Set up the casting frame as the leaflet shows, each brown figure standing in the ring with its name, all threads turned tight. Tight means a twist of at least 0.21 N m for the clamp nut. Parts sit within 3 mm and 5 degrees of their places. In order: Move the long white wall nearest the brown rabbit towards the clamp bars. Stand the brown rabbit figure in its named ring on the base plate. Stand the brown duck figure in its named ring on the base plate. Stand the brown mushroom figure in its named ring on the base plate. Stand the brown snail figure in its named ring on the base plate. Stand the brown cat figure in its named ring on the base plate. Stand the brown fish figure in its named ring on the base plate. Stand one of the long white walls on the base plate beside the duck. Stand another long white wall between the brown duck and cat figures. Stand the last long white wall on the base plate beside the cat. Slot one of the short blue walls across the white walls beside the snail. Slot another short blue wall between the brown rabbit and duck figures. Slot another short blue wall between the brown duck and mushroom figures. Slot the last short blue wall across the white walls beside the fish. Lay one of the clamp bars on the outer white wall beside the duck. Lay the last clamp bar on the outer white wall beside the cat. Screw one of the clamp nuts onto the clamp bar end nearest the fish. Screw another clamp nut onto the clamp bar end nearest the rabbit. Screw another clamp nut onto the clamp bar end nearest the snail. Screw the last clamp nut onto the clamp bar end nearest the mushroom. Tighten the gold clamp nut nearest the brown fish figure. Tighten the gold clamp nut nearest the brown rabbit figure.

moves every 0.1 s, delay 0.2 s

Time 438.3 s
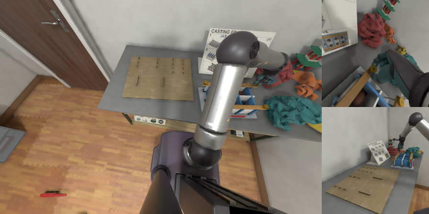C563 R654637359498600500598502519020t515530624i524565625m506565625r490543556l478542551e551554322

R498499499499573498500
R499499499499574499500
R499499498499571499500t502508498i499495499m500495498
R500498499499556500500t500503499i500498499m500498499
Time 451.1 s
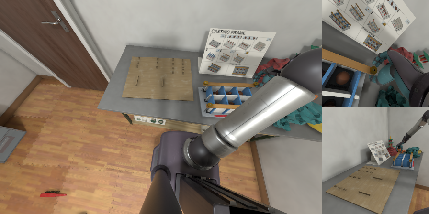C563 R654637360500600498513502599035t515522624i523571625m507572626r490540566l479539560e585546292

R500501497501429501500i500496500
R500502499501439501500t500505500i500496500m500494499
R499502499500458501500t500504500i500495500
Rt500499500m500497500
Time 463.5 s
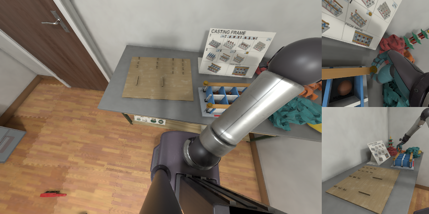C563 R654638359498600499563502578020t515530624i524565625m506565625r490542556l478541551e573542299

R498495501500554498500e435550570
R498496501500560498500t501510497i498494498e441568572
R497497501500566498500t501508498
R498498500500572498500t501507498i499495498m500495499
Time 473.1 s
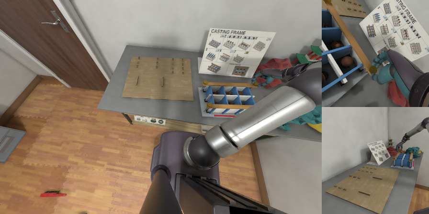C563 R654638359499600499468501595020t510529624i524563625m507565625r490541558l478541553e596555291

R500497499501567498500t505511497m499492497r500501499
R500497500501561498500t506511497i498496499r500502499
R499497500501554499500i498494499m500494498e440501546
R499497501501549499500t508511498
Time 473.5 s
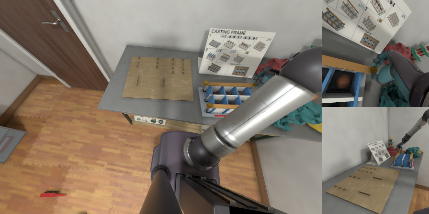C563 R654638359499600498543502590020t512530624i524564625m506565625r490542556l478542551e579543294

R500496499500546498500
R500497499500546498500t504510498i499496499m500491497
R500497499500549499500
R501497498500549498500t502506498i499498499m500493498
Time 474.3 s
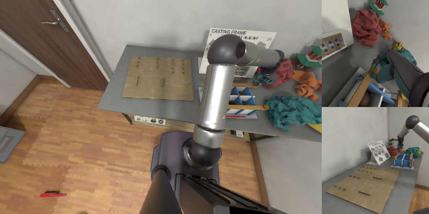C564 R654637359500600500600500506019t518531624i524563625m507567626r490543556l478542551e547558326

R501497499500454501500t499493500i499507500m500505500r500498504l500498504e542451447
R500496500501451500500i499506500m500501500r500499503l500499503
R500496501501452499500i500502500r500499506l501498505
R500496501501451499500t500499501m500498500l501500503
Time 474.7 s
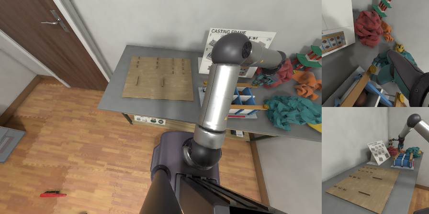C563 R654637359499600499597501525032t515525624i524570625m506573625r490542557l478541552e552552320

R501495500501448499500i500499500r500500502l500500503
R501495500502443499500t500504500i500492500m500495500r500499504l500499503
R501497500502436500500t500506500i500495500e562509458
R500500500503436500500i500495500m500495500
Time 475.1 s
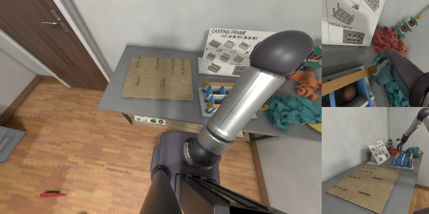C563 R654638359499600498571502570035t515522624i524572625m506571625r490541563l478540557e569542302

R500500500503453500500t500504500i500495500m500495500
R500499499503473500500t500504500i500499500m501500500
Rt500502499i500499499m500499499
Rt501506498i499497498m500497498r500501498l501501499
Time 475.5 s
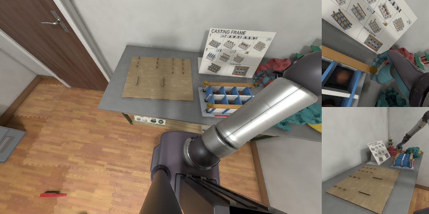C563 R654638359500600498515502599023t515528624i524566626m506566625r490540566l478539559e586546291

Rt501509497i499495498m500494497r500500497l501501497
Rt501508498i499496499m500494498
R499498499501501500500t501509497i499496499m500494498r500500497
R499498499500505500500t501515495i499493498m500491497r500500497l500500498
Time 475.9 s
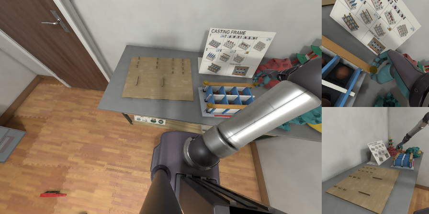C563 R654638359500600500506500600021t515529624i524565625m506566625r490541564l479539558e588547290

R499498499500511500500t501516495l501500498
R499498499500521500500r500500497l501501498
R499497499500531499500l500501498
R499497500500537499500t503517495i498492498m499489496r500501497l500500498
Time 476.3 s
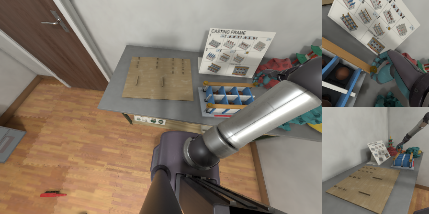C563 R654638359500600500510500600020t515530623i524564624m506566625r490540561l479540555e588547290

R500497500500540499500t505520494i498491498m499488496l500500498
R500497500500541499500t507523492i498489497m499487495r500501498l500501498
R499497500500542500500t508523492
R499497500500542499500t510523492r499501499
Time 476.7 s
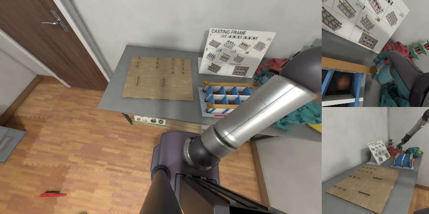C563 R654638359500600499544501590019t511531623i524564625m506564625r490541558l479540553e579543293

R499497500500542499500t512523492l500501499e447513550
R499497499500542499500
R499496500500540499500t515523492r500501499
R498496501500533499500
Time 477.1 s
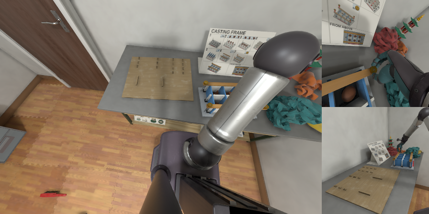C563 R654638359499600499578501562017t507531623i524562625m506565625r490542557l478542551e566543304

R498497501500525499500t517522492i496488496r500501499
R498497501500519499500
R498501500500516500500t506518494i497488497m500489496
R498502501500514500500t504519493i499490497
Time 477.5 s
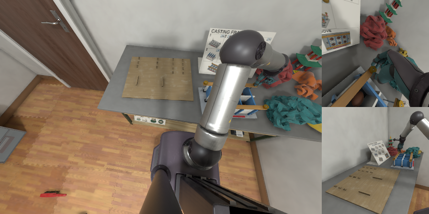C563 R654637359500600500596500529010t512537622i524563625m506562624r490543556l478542551e553550318

R498503501500517500500
R498504500500524501500m500489495
R498504500499532501500t506519492
R498505500499538501500
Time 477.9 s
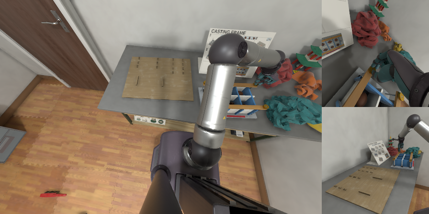C563 R654636359501600501599499512008t512537622i524559624m506562625r490543556l478542551e548556324

R498505499499541501500e495551531
R497505498499542501500e504549526
R497505498500540501500e511543520
R497505498500533501500
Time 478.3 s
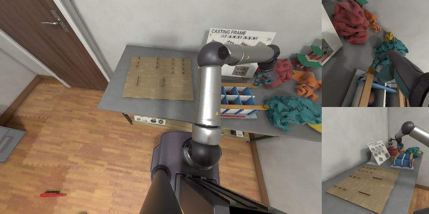C563 R654637360501600501597499476007t506538622i524557624m507563624r490543556l478542551e544568333

R496505498500525502500
R496505497499519502500
R499499499500496500500
hold
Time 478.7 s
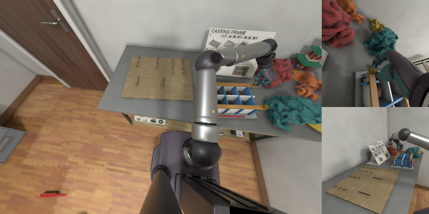C563 R654636360502600501582498443005t502540620i525557624m507563624r490543556l478542551e547579338

hold
hold
hold
R499502499499504503500
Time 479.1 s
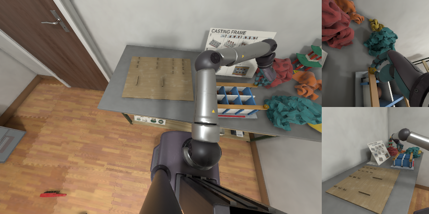C563 R655636360503600501584498445006t503540621i525557624m507563625r490543556l478542551e546578338

R499504498499508504500
R498505498499511504500
R498505498499512503500
R497505498500510502500
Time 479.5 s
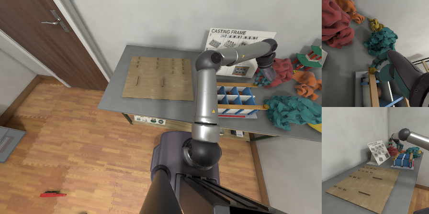C563 R655636360502600500583499444005t502540621i525557624m507563625r490543556l478542551e547579338

hold
R497504497
hold
hold
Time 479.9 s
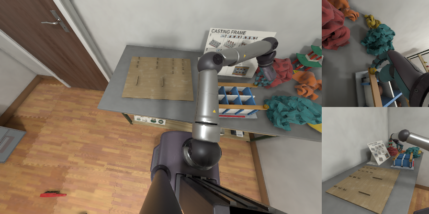C563 R655637360502600500577499436004t501540620i525556623m507563625r490543556l478542551e550581339

R499499499500500500500
hold
hold
hold
R500499499500500500500
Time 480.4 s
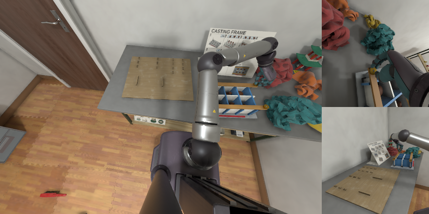C563 R655636360502600500577499436004t501540620i525556623m507563625r490543556l478542551e549581339

hold
hold
hold
R500499499500500500500
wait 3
Rt515516494i498495498
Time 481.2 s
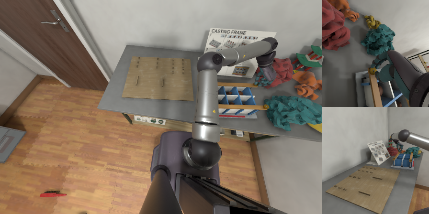C563 R655636360502600500577498437005t501540620i524556623m507563625r490543556l478542551e549580339

R499501498500502502500t514510497i499499499m499492497r500499502l500499501
R498503498500503503500t511495502i499508501m499502499r500499504l501499503
R497504497500503503500t509484504i500515502m500509501r500498508l501497506
Rt509482504i500516503m500512502
Rt511481503i500514502r500500504l500499503
Rt512480503i499505500m500503500r500500502l500500502
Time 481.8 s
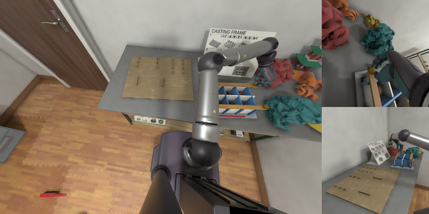C563 R655637359501600500576500435012t507536621i524562624m506564624r490541560l479541554e550580339

R499503501t511484502i499500500r500500502l500500502
Rt501499500i500498500
Rt496505500r500500502l500500502
hold
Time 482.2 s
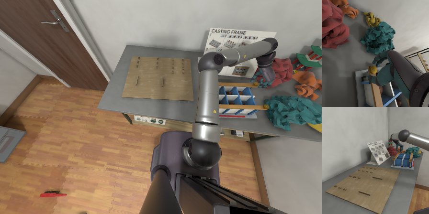C563 R654638359500600500576500435042t519516625i523574625m506573625r490541564l478539558e551581339

hold
hold
hold
hold
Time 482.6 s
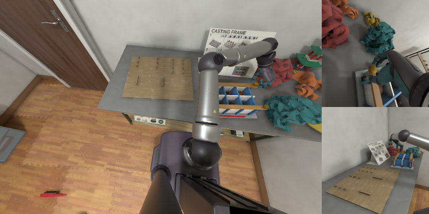C563 R654638359500600500576500435036t515521625i524572626m506573625r490541566l478539560e551581339

hold
hold
R501500498
hold
hold
R500499499
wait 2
R500492498500499500500
R500486497500496500500
R499481493500490500500
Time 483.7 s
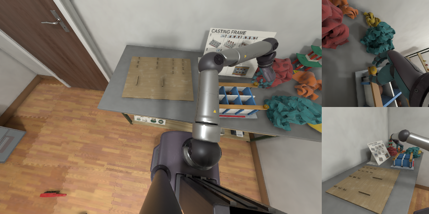C563 R654638359500600500576500435036t515521625i524572626m506573625r490541566l478539560e551581339

R499482490500482500500
R499487485500473500500
R499493481500465500500
R498497478500460500500
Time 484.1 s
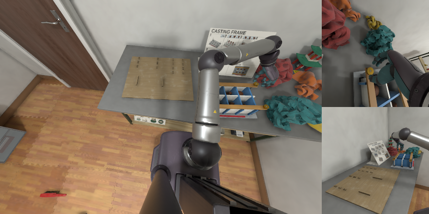C563 R654633358499600500581500442036t515521625i524572626m506573625r490541566l478539560e549576337

R498499476500457500500
R498500475500456500500
R499500475500455500500
R499500475501455499500
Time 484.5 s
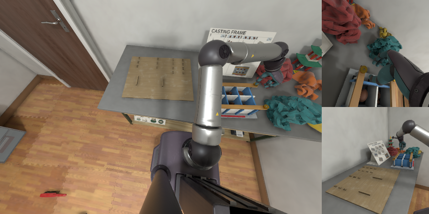C563 R654631352499600500598501478036t515521625i524572626m506573625r490541566l478539560e544562329

R498499476501455499500e539448428
R498498476501455499500
R498497476501455499500
R499496476501455499500
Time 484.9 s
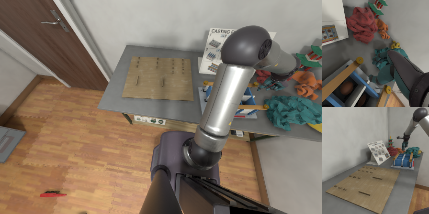C563 R654632344498600500596502527036t515521625i524572626m506573625r490541566l478539560e552543310

R499496476501455499500
R499496476501455499500
R499497476502454499500
R499497476502454500500
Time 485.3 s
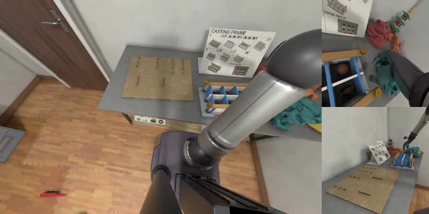C563 R653632337499600499573502568036t515521625i524572626m506573625r490541566l478539560e566534288

R499498476502454501500
R499499476501455501500e532513489
R499500475501455501500
R499500475501455501500
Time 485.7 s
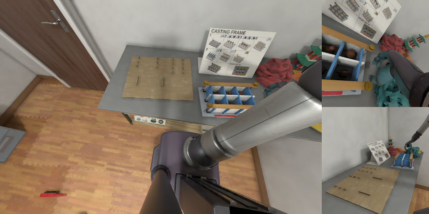C563 R653631330500600499532501595036t515521625i524572626m506573625r490541566l478539560e575535278

R499500476501456501500
R499500478500461501500
R498500482500468501500
R498501487500478501500
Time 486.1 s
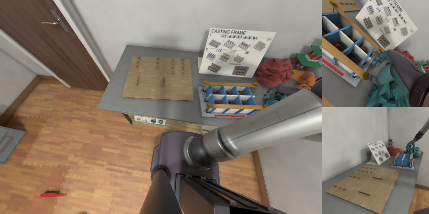C563 R652631323501600500484500599036t515521625i524572626m506573625r490541566l478539560e585539275

R499501492500487501500
R499501496500493501500
hold
hold
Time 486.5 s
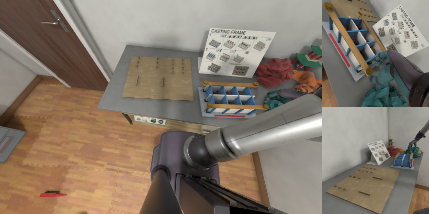C563 R652632318500600500456500590036t515521625i524572626m506573625r490541566l478539560e591543274

hold
hold
hold
hold
R498499499
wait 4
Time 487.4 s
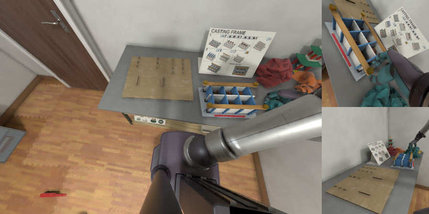C563 R652632318499600500453499589036t515521625i524572626m506573625r490541566l478539560e591544274

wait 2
R499502500
R499505500500500499500
R499510500
R499514500
R499515500
R499513499t500506500i500494500m500494500
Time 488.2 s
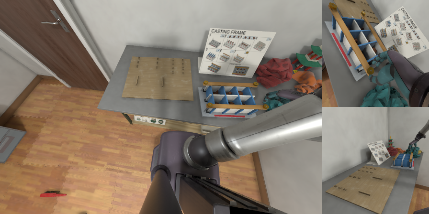C563 R652633318500600500453500589036t515521625i524572626m506573625r490541566l478539560e592544275

R499508499500501499500m500490500
R499503499500502499500i500494500m500495500
Rt500505500i500494500m500495500
Rt500505500m500500499
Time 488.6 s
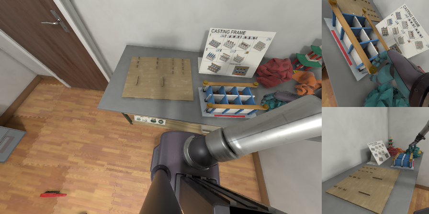C563 R652638318500600500454500589028t515525625i524568626m506568625r490541566l478539560e593545275

Rt500509497i499496498m500495498r500500499l501500499
Rt501519494i498492497m500491496r500500497l501500497
Rt502524490i498489495m499487495
R499499500500500500500t502524491i498488496r500500497
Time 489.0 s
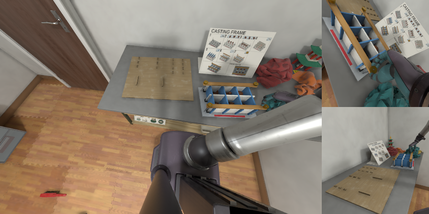C563 R652638318501600500455500589021t515529624i524564625m506565625r490541566l479539559e593545275

R499499500500501500500t502524491i498487496m499486495r500500497l501500498
R499499500500504500500l501501498
R499499500500509500500m500487495r500500497l501501498
R499499499500519500500t502525491i499488496r500500497l500500498
